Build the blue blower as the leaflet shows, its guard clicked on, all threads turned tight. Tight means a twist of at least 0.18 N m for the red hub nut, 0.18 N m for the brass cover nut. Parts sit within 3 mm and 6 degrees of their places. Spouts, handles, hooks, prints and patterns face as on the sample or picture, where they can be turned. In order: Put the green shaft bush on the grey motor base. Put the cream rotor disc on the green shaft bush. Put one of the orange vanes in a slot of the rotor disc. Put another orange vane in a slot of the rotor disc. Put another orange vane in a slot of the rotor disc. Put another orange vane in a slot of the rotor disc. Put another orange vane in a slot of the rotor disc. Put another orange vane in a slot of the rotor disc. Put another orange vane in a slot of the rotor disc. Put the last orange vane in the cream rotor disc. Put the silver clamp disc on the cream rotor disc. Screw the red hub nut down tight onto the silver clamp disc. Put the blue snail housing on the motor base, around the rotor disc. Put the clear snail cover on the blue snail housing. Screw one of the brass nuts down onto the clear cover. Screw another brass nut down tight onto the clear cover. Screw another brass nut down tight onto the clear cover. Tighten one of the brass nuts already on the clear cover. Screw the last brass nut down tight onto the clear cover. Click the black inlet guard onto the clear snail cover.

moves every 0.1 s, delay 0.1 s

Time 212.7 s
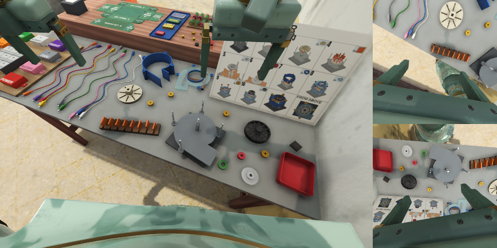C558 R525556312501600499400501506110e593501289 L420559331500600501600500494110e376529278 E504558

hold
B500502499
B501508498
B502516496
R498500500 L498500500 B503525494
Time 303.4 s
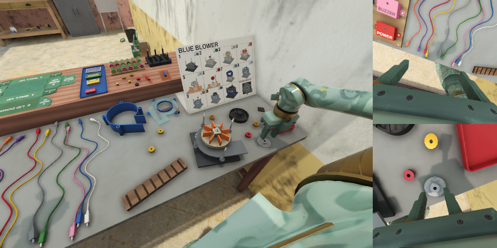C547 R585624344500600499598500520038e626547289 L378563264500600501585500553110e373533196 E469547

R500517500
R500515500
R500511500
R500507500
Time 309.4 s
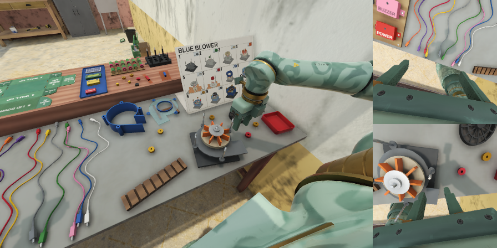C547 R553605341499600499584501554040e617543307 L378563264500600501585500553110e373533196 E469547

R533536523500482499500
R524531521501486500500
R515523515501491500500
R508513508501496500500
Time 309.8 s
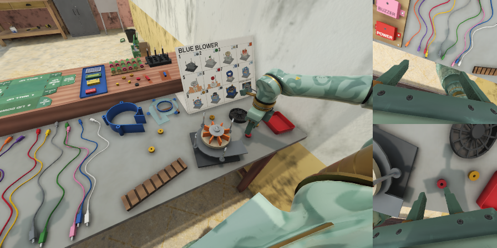C547 R567621351500600499566501576040e619544304 L378563264500600501585500553110e373533196 E469547

R503506503
hold
hold
hold
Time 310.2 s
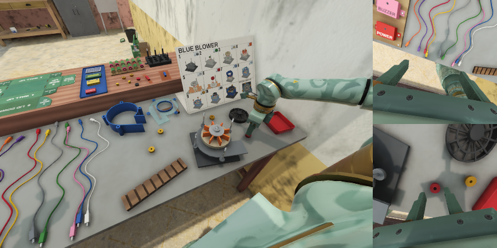C547 R570625353500600499563501578040e618545305 L378563264500600501585500553110e373533196 E469547

R499503500500501500500
R499507500500502500500
R500509500500503500500
R500510500500503500500
R500512500
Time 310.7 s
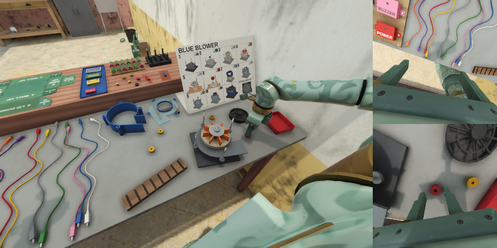C547 R569627353500600500565501576040e617545306 L378563264500600501585500553110e373533196 E469547

R500514500500501500500
R500511499
R501507499
hold
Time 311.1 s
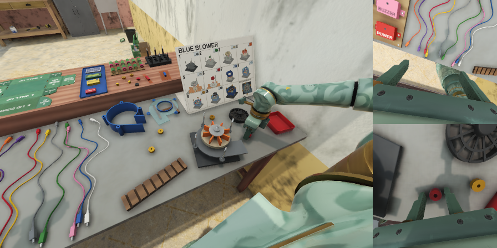C547 R569633353500600499566501575040e616545308 L378563264500600501585500553110e373533196 E469547

hold
R500500500500500500460
hold
hold
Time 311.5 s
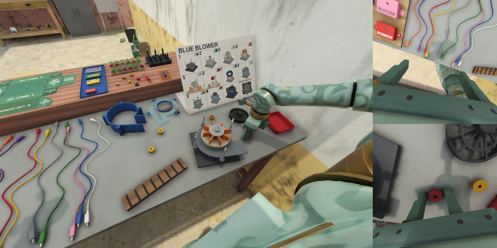C547 R569634353500600499566501575034e616545308 L378563264500600501585500553110e373533196 E469547

hold
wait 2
R500489498500499500500
R498478494500496500500
R492470482500487500500
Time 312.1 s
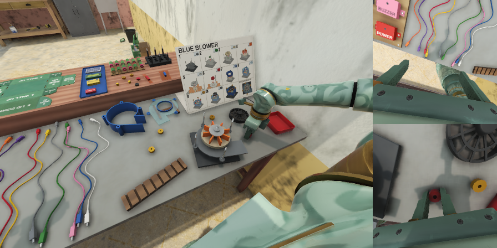C548 R569632353500600499566501575024e616545307 L378563264500600501585500553110e373533196 E469547

R485465469500477500500
R476463463500468500500
R469463462499462500500
R462464470499457499500
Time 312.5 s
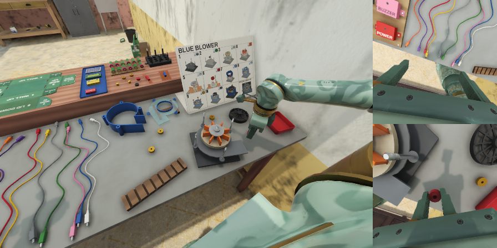C547 R563617342500600500539500592024e621544301 L378563264500600501585500553110e373533196 E469547

R456464480499454500500
R451467493499455500500
R449470504499457500500e464491544
R456476511499465500500e464487538
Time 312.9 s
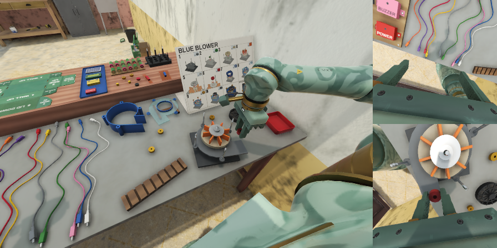C547 R545602333500600500474500597024e614542311 L378563264500600501585500553110e373533196 E469547

R465482513500473500500
R477488511500482500500
R487493507500491501500
R494497503500496501500
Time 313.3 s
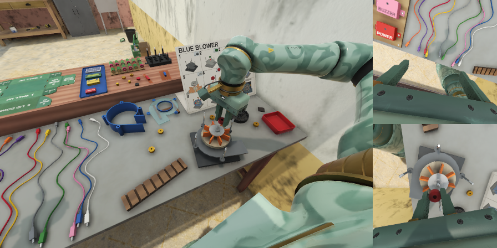C547 R530594337501600499436502577024e601537323 L378563264500600501585500553110e373533196 E469547

hold
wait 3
R501500500
hold
R501500499
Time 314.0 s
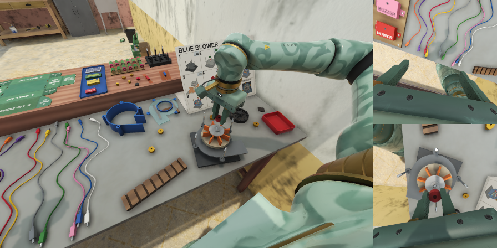C547 R528593338500600499434501575024e599537324 L378563264500600501585500553110e373533196 E469547

hold
hold
hold
R501508500
R501516500
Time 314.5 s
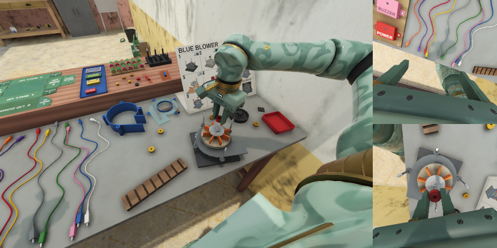C547 R529593338501600499434501575024e599537324 L378563264500600501585500553110e373533196 E469547

R500516500
R500511500
R500507500
R501504499
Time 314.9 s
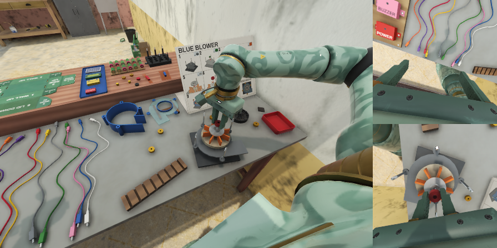C547 R529600338501600499434501575024e599539324 L378563264500600501585500553110e373533196 E469547

R500502499
R500503500
R500505500
R500506499
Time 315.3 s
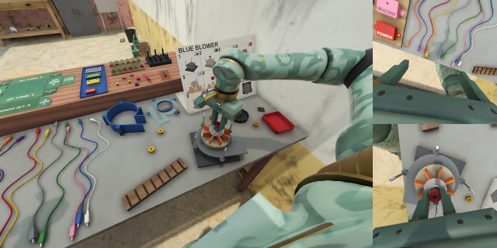C547 R529601338500600499434501575024e599540324 L378563264500600501585500553110e373533196 E469547

R501504499
hold
hold
hold
R500501500500515500500
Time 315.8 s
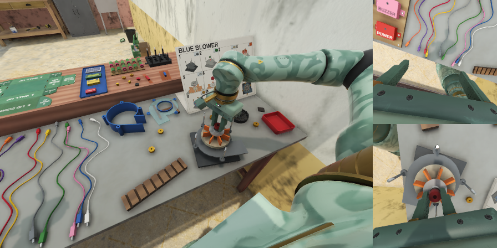C547 R529603338500600499434501575024e599540324 L378563264500600501585500553110e373533196 E469547

R500501500500532500500
R500500500500544500500
R500500500500552500500
R501500500501555500500
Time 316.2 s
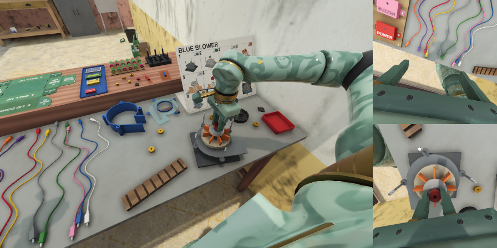C547 R529603338500600499470501595024e599541324 L378563264500600501585500553110e373533196 E469547

R501500500500555500500
R501500499500556500500
R501500499500556500500e499500500
R500500499500556500500
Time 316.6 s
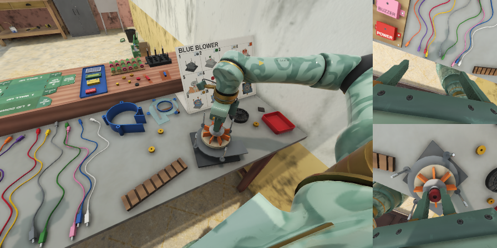C547 R529603338500600499551501586024e600543324 L378563264500600501585500553110e373533196 E469547

R500500499500556500500
R501501499500556500500
R501501499500555500500
R501501499500555500500
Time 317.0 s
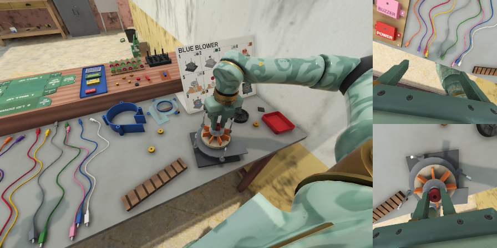C547 R529603338500600500598500519024e600544324 L378563264500600501585500553110e373533196 E469547

R500501499500556500500
R500500499500556500500
R500500499500556500500
R500500499500555500500e500501500
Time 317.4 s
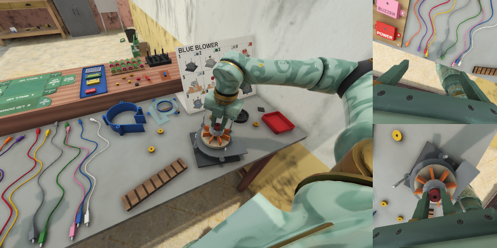C547 R529603338500600500579500438024e600546324 L378563264500600501585500553110e373533196 E469547

R500500499500556500500
R500500499500555500500
R500500499500554500500
R500500499500548500500
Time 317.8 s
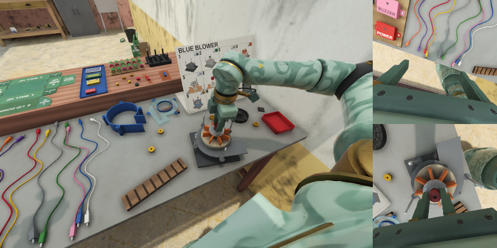C547 R529603338501600500507500400024e600547324 L378563264500600501585500553110e373533196 E469547

R500500499500538501500
R500500499500521500500
R500500499500507500500
hold
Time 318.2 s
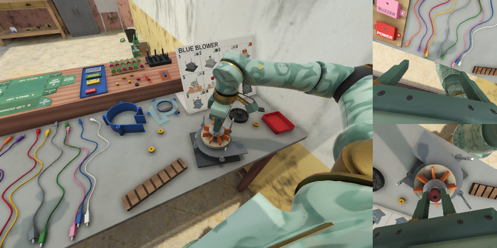C547 R529603338501600500453500412024e600549324 L378563264500600501585500553110e373533196 E469547

hold
R500500500500498500510
R500500500500495500500
R500500500500483500500
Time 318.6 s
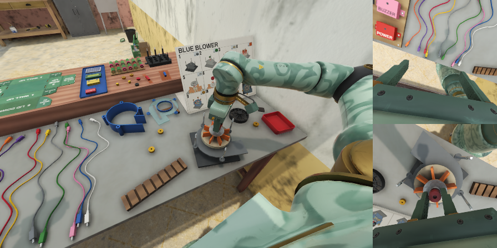C547 R529603338500600500453500412034e600549324 L378563264500600501585500553110e373533196 E469547

R500500499500470500500
R500500499500458500500
R500499500500450500500
R500499500500447500500e502492500
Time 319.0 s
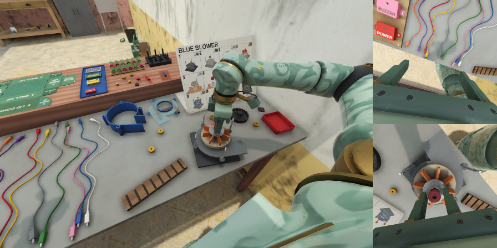C547 R529603338500600500493500400034e600549324 L378563264500600501585500553110e373533196 E469547

R501500500500446500500
R501499500500446500500
R500499500500447500500
R500499500500446500500
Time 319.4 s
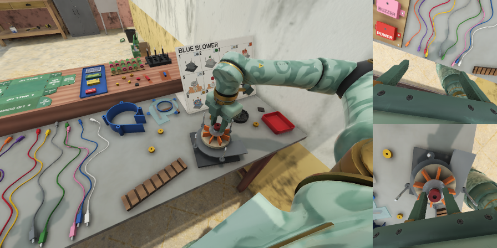C547 R529603338500600499568499426034e600546324 L378563264500600501585500553110e373533196 E469547

R500500499500445500500
R500500499500447500500
R500499500500447500500
R500499500500446500500
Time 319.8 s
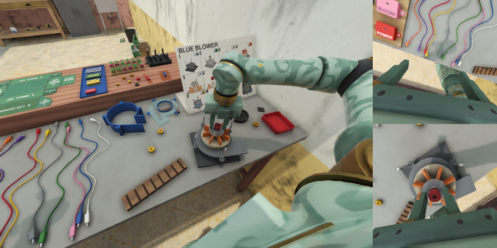C547 R529603338500600499600500499034e600545324 L378563264500600501585500553110e373533196 E469547

R500500499500446500500
R500500499500446500500e501494500
R501499500500446500500
R501499500500446500500
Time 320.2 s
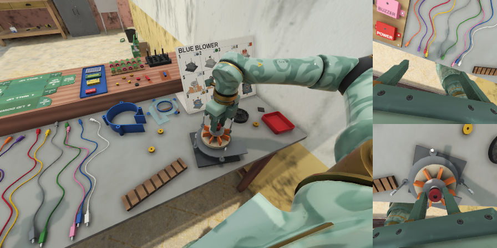C547 R529603338501600499569500572034e599543324 L378563264500600501585500553110e373533196 E469547

R500500500500446500500
R500500500500446500500
R500499500500447500500
R500499499500446500500
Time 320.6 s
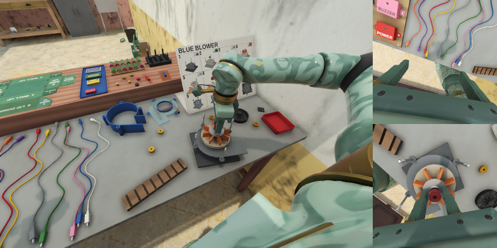C547 R529603338501600500494500600034e599542324 L378563264500600501585500553110e373533196 E469547

R500499499500446500500e500495500
R500500500500446500500
R500500500499446500500
R500499500499446500500
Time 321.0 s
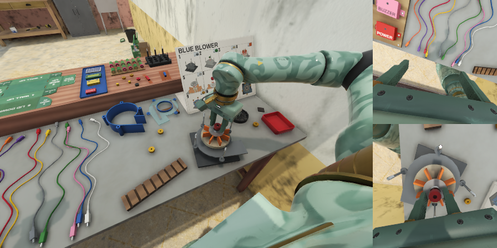C547 R529603338500600500423500564034e599541324 L378563264500600501585500553110e373533196 E469547

R500499500500447500500
R500499499500454500500
R501500499500464500500e500494500
R501500500500478500500
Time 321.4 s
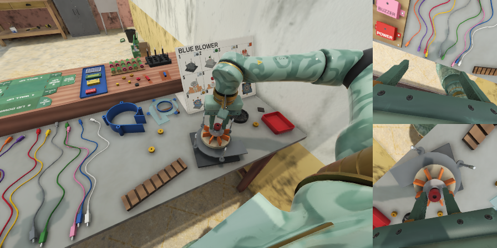C547 R528603338500600499400500492034e599540325 L378563264500600501585500553110e373533196 E469547

R500499500500491500466
hold
R500499499500504500500
R500500499500516500500
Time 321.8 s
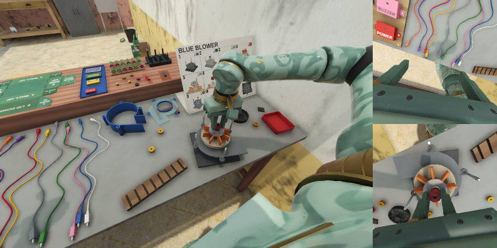C547 R529603338500600499404500472024e599538324 L378563264500600501585500553110e373533196 E469547

R500500499500529500500
R500500500500541500500
R500500500500549500500
R500500500500554500500
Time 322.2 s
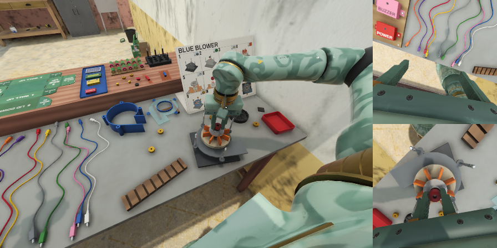C547 R529603338500600499401501512024e599539324 L378563264500600501585500553110e373533196 E469547

R500500499500555500500
R500500499500555500500
R500500499500555500500
R500500499500554500500
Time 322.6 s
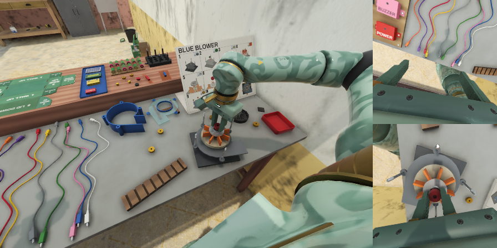C547 R529603338500600499441501581024e599541324 L378563264500600501585500553110e373533196 E469547

R500500499500554500500e500500500
R500500499500555500500
R500500499500555500500
R500500499500554500500
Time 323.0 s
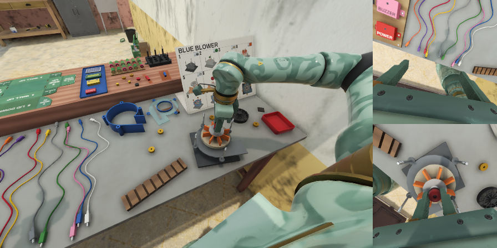C547 R529603338500600500520500598024e599542324 L378563264500600501585500553110e373533196 E469547

R500500499500554500500
R500500499500554500500
R500500499500554500500
R500500499500554500500
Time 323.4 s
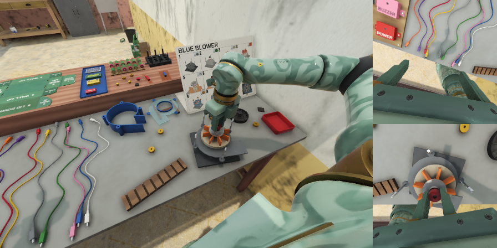C547 R529603338500600500585500552024e600544324 L378563264500600501585500553110e373533196 E469547

R500500499500554500500
R500500499500554500500e501500500
R500500499500554500500
R500500499500555500500
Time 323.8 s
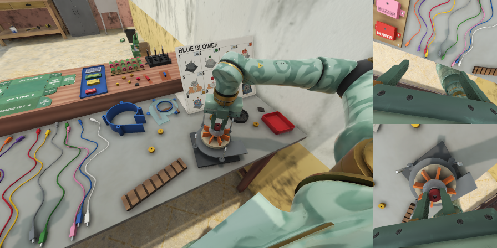C547 R529603338500600500596500473024e600545324 L378563264500600501585500553110e373533196 E469547

R500500499500555500500
R500500499500554500500
R500500499500554500500
R500500499500554500500
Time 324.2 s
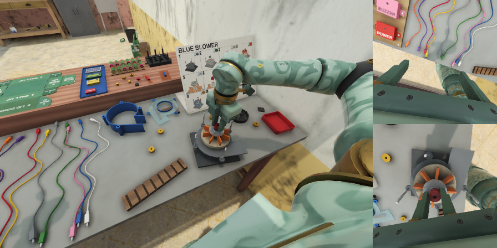C547 R529603338500600500545499411024e600547324 L378563264500600501585500553110e373533196 E469547

R500500499500553500500
R500500499500547500500
R500500499500536500500
R500500499500520500500
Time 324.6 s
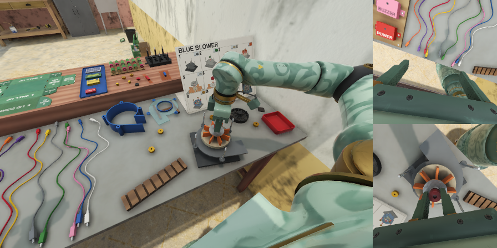C547 R529603338500600499469500405024e600549324 L378563264500600501585500553110e373533196 E469547

R500500500500507500500
hold
hold
R500500499500498500510
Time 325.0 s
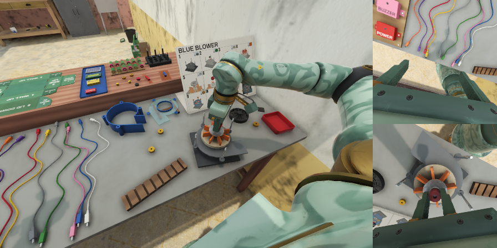C547 R529603338500600499452500412024e599550324 L378563264500600501585500553110e373533196 E469547

R500500499500495500500e501496500
R500499500500483500500
R500499500500470500500
R500500500500458500500
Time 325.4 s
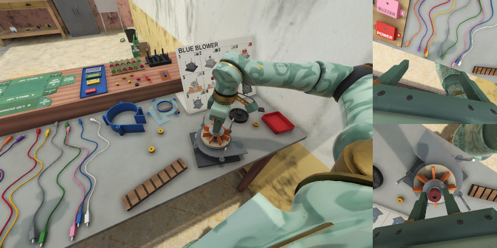C547 R529603338500600499463499407034e599549324 L378563264500600501585500553110e373533196 E469547

R501500500500450500500
R501499500500447500500
R500499499500446500500
R500499499500446500500
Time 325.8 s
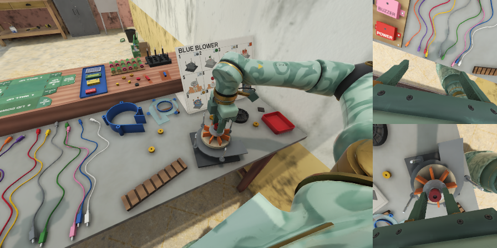C547 R529603338501600499532499405034e600547324 L378563264500600501585500553110e373533196 E469547

R500499500500446500500
R500500500500446500500
R500500500500446501500e500493500
R500500499500447501500
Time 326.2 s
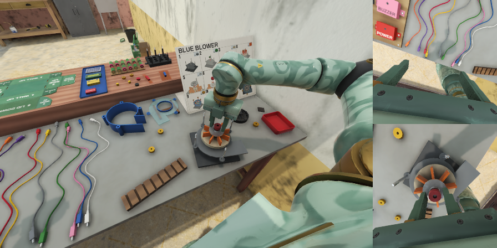C547 R529603338501600499592499460034e599546324 L378563264500600501585500553110e373533196 E469547

R501499499500447500500
R501499500500446500500
R500499500500446500500
R500500500500446500500
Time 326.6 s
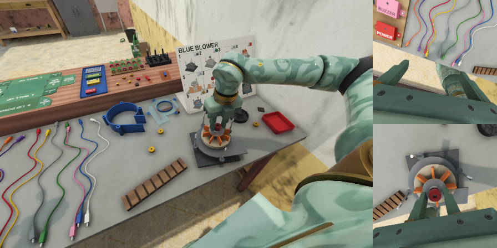C547 R529603338500600499592500539034e600544324 L378563264500600501585500553110e373533196 E469547

R500500500500446500500
R500500499500446500500
R500499499500447500500
R500499500500447500500e501494500
